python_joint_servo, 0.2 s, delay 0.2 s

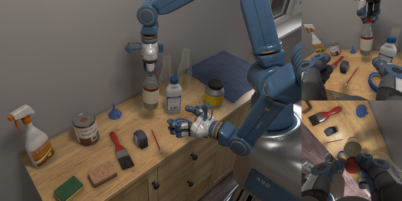R joints 43 0 -15 104 -12 59 78, 210 -551 1012, 1 0 -100, -67 -74 -1, 18, tips 0 -22 115, 14 17 117, -18 22 117. L joints -58 64 -7 121 -29 -70 90, 263 -341 928, 13 -98 -13, -99 -13 -1, 85, tips 0 54 116, 15 -53 118, -15 -53 117. Torso joints 120. Camera 785 53 1552, -53 -55 -64, -71 70 -2
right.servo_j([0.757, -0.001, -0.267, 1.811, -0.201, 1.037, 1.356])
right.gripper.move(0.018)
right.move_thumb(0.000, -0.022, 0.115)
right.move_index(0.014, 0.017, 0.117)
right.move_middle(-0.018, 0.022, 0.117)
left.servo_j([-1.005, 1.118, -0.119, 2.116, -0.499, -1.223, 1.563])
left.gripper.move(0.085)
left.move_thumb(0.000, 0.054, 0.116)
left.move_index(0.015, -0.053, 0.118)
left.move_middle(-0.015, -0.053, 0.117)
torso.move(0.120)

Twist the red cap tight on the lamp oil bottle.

right.servo_j([0.878, 0.115, -0.365, 1.627, -0.083, 1.082, 1.015])
right.gripper.move(0.003)
right.move_thumb(0.000, -0.016, 0.113)
right.move_index(0.011, 0.015, 0.116)
right.move_middle(-0.012, 0.014, 0.113)
left.move_middle(-0.015, -0.054, 0.117)
